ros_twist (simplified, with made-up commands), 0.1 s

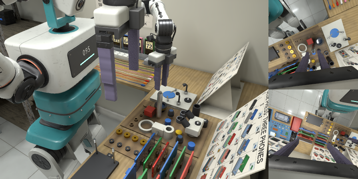R 383 -217 1256, 0 0 -100, 0 100 0, 128. L 390 180 1000, 0 0 -100, 45 90 0, 37. Base. Camera 551 -603 1503, -29 78 -55, 94 33 -2

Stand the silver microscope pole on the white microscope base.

right_twist: {linear: {x: 0.000, y: 0.000, z: 0.000}, angular: {x: 0.00, y: 0.00, z: 0.00}}
right_gripper: {position: 0.128}
left_twist: {linear: {x: -0.001, y: -0.001, z: -0.015}, angular: {x: 0.02, y: 0.00, z: 0.02}}
left_gripper: {position: 0.037}
cmd_vel: {linear: {x: 0.000, y: 0.000}, angular: {z: 0.00}}
